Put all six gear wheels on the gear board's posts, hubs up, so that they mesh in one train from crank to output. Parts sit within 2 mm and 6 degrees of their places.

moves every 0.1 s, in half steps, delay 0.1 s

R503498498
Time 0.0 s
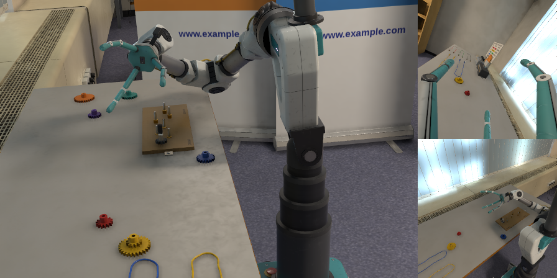C525 R441613585480507402402494520175t500404700i583548700m417548700e496658717

R502498499t500506500i495497500m505497500
R501500502t500512500i490494500m510494500
Rt500512500i490494500m510494500
Rt500511500i491495500m509495500
R503498500t500511500i490495500m510495500
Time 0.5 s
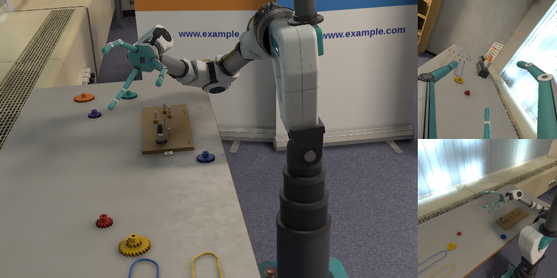C525 R441614586480507402402494520157t500416700i573542700m427542700e497658717

Rt500511500i491495500m509495500
Rt500511500i491495500m509495500
Rt500511500i491494500m509494500
Rt500511500i491494500m509494500
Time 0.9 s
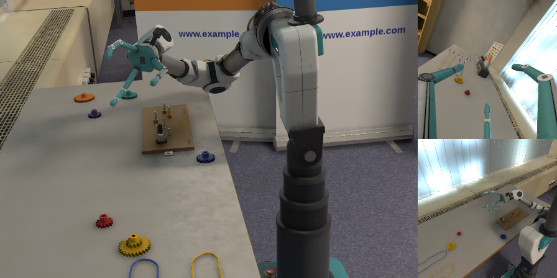C525 R441614586480507402402494520129t500430700i562536700m438536700e497658717

Rt500511500i490494500m510494500
R504496495t500511500i490495500m510495500
R505494494t500511500i490495500m510495500
Rt500512500i490494500m510494500
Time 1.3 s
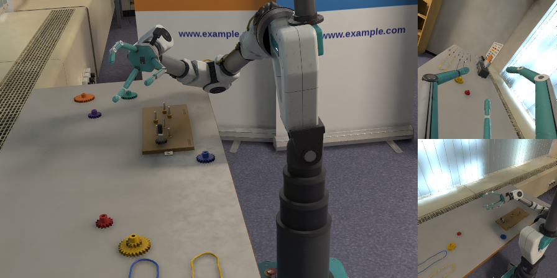C525 R441614586480507402402494520100t500445700i549528700m451528700e497658717

Rt500512500i490494500m510494500
Rt500512500i490494500m510494500
Rt500512500i489494500m511494500
Rt500513500i489494500m511494500
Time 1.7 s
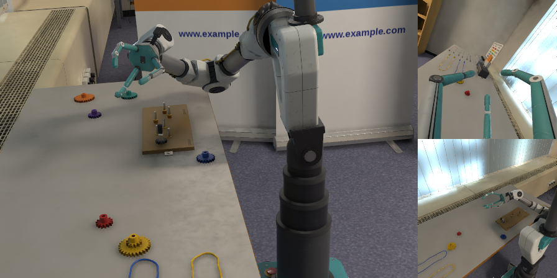C525 R441613585480507402402494520069t500461700i536521700m464521700e497658717

Rt500513500i489494500m511494500
R502500499t500506500i490494500m510494500
R499506498505500496500t500504500i495497500m505497500
R496518501508502491500t500503499i498499499m502499499
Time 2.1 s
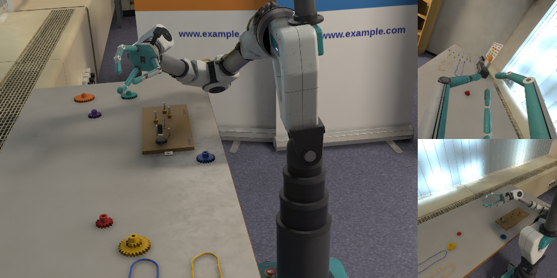C525 R441613585480507402402494520038t500477700i523513700m477513700e497658717

R490532507515504483500t500507498i494496498m506496498
R484550515522508476500t500501500i498499500m502499500
R477564525529512465500t500498501m500500501
R467578543534520459500i502501501
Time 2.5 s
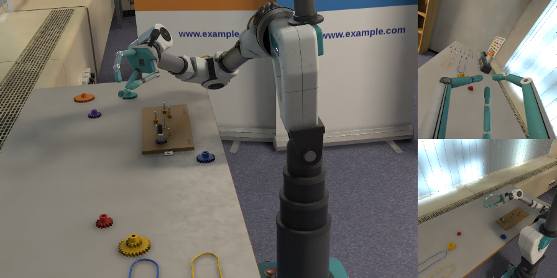C525 R439619587479515403402500521026t500481699i517510699m483510699e496655719

R457588563539528453500e498420554
R448594587541538448500e506408561
R439594614543550444500e513398563
R433592644543564444500e522396561
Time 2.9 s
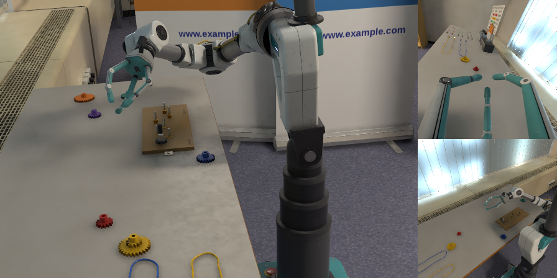C525 R432635597473540412409519537031t500478700i519511700m481511700e495643727

R431584673540576444500e533394560
R431572701537588447500e542392558
R437554724534600452500e552396556
R449538743528608458500e563404550
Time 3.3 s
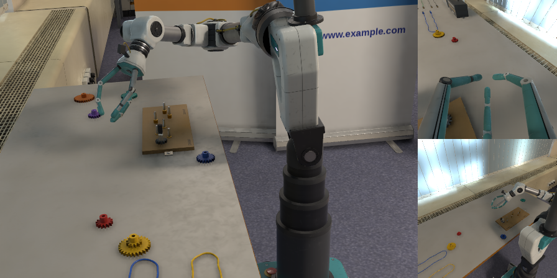C525 R420652625461568438440532573031t500478700i519511700m481511700e500625738

R464522753523612467500e571412544
R481506756518614474500e573422537
R498494748514612482500e578430533
R513486734509608488500e578444526
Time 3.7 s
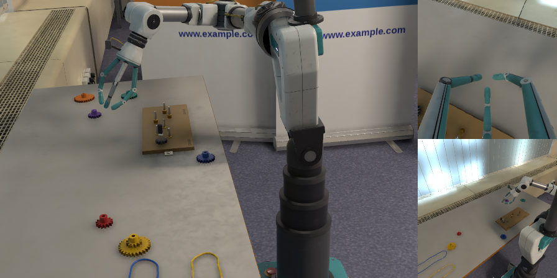C525 R411658669451584477501527596031t500478700i519511700m481511700e511610745

R527480713508600494500e570456519
R535478687506590498500e565466516
R537480658506578501500
R536482623504562502500
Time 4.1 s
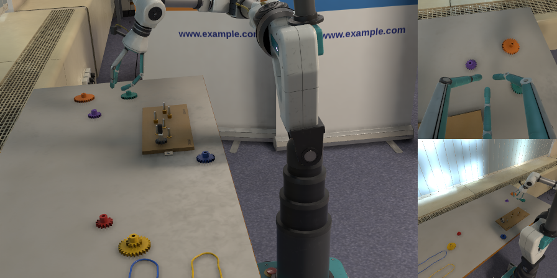C525 R414656708452587510556522580031t500478700i519511700m481511700e523601749

R531486590502546503500
R522490556502530503500
R513492528501516502500
hold
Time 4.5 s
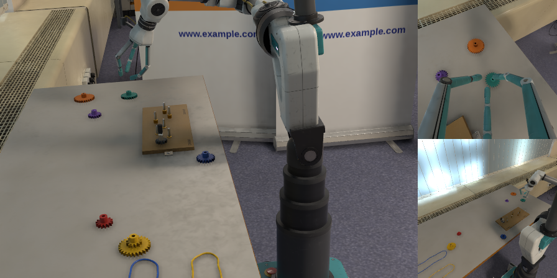C525 R419654727456586524577522560031t500478700i519511700m481511700e530599750

hold
hold
hold
R493510510493500488500
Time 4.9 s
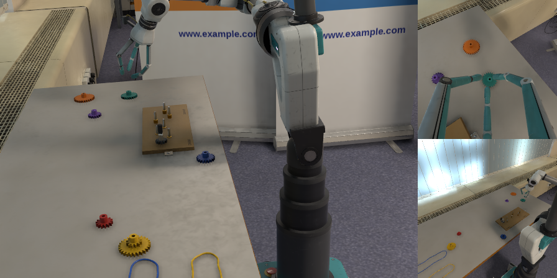C525 R420654729457586526579522557031t500478700i519511700m481511700e530598750

R485526524486500475500
R480548533479500466500
R481566532477500463500
R485570524475500461500e433524485
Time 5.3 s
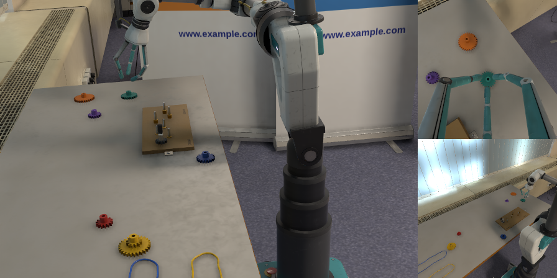C525 R418660732469593519581516556031t500478700i519511700m481511700e525600750

R488566514478500461500e427524480
R490552507478500461500
R494538502479500463500
R497522500485500474500
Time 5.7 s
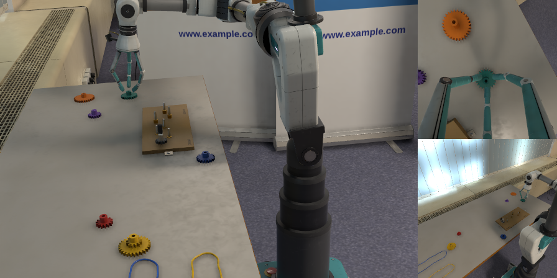C525 R417671735491599505584504554031t500478700i519511700m481511700e513605747

R500510497
hold
hold
R503498498500500500500
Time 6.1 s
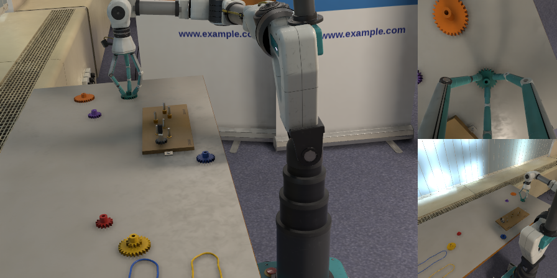C525 R418674734500600500584500554031t500478700i519511700m481511700e507607744

hold
Rt500506500i496498500m505497500
R502500496
Rt500506500i496498500m505497500
R504500495t500504500i496497500m504498500
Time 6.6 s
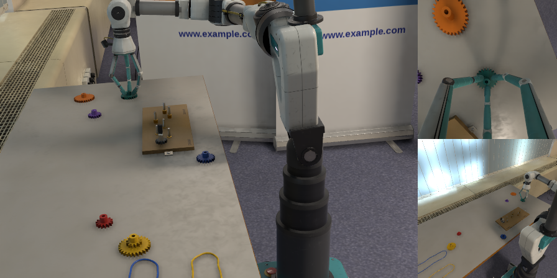C525 R418674734500600500584500554021t500484700i515509700m485508700e507607744

Rt500506498i493496498m507496497
Rt500501500i498499500m502499500
R502492499
R502486499t500501500i499499500m501499500
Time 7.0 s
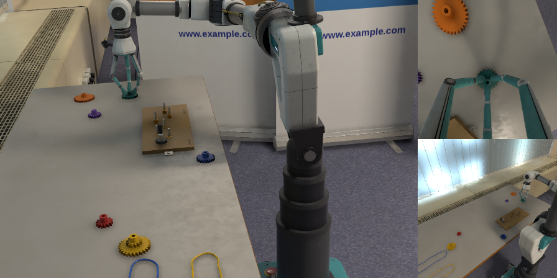C525 R418674734500600500584500554016t500486700i513507700m488507700e507607744

R504468495t500506498i493496497m507496497
R504444489
R506438488t500504498i495497498m505497498
R504454489t500503499i496498499
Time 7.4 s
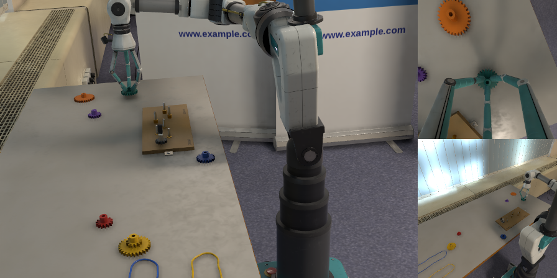C525 R418669733500600500584500554014t500487699i512507699m489507699e507606744

Rt500504499i495497499
Rt500506498i492496497m508495497
hold
Ri493496497m507495497
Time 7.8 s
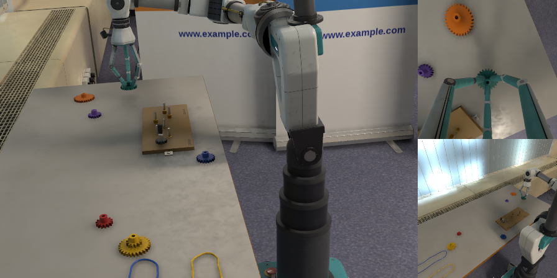C525 R418665732500600500584500555014t500488699i512507699m489507699e506605744

R505492496501500502500
R511476484506506511500
R520454467513510523500t500506498i492495497m509495496
R534432439515516533500
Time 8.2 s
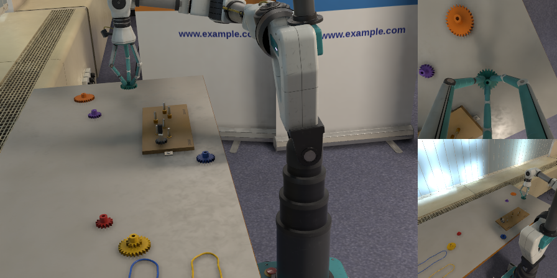C525 R419663731497600502585501553013t500488699i512507699m489507699e507605744

R545422413515518536500
R553424394512520539500t500507498i491494497m509494497
R556434382509522538500t500508498
R559444377505522539500i490494496m510493496
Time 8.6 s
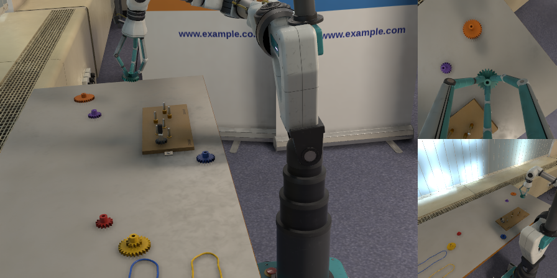C525 R424652718477597512588516545013t500488699i512506699m489507699e518601748

R560452374498522537500
R560460374490522530500t500506498i492495497m508494497
R559466372484522522500i493496498m507495497
R557472371480524513500t500505498i494496498
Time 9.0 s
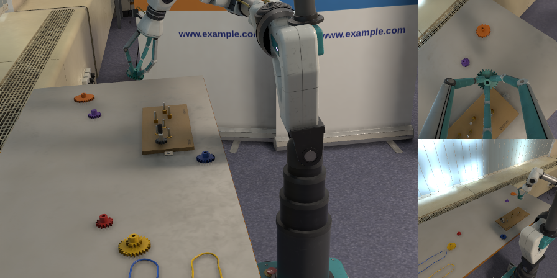C525 R433643698459590515588534533013t500488699i511506699m489506699e522599749

R557478371476524505500m507496498
R556482372473524498500i494496498m506496498e426500476
R556484372471522492500t500506498i493496497m507495497
R555488370472522486500i492495497m509494497
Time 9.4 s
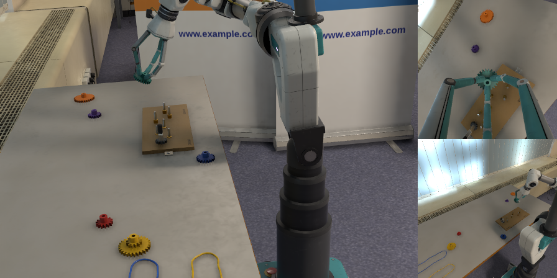C525 R442640677458590509590541516014t500487699i512507699m489507699e512600746

R555494370474522482500
R552500370475524481500t500507498i492495497m509494496
R553506372479524479500e396496436
R551514376482524476500e403484428
